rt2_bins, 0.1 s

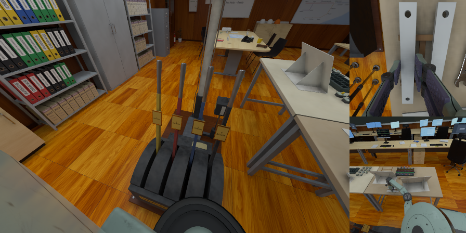R 620 -542 33, 0 0 -100, 13 -99 0, 25. Base. Camera 230 37 515, 65 32 -68, 44 -90 0

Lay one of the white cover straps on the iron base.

0 128 128 132 128 128 128 223 128 128 128
